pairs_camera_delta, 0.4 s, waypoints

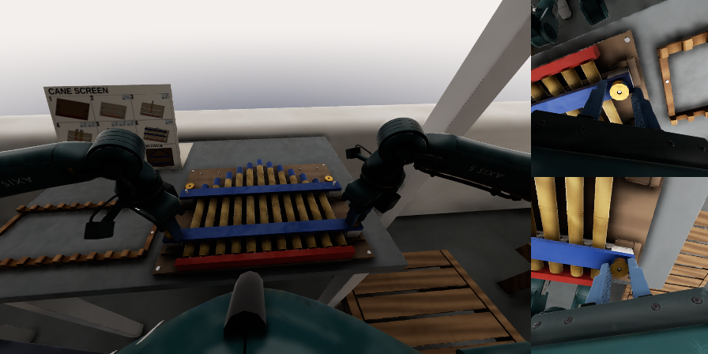R 217 98 426, -1 75 66, 89 -30 35, 26. L -218 122 403, 0 75 66, -88 -31 36, 38. Base. Head -4 42. Camera 426, 0 -74 -67

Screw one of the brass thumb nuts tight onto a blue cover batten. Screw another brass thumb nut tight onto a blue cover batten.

R: position x=+0 y=+0 z=+0 rotation rx=+0.0 ry=-0.7 rz=-0.7 grip=-26 | L: position x=+0 y=+0 z=+0 rotation rx=+0.0 ry=-0.1 rz=-0.1 | base forward=+0 left=+0 turn_left=+0.0
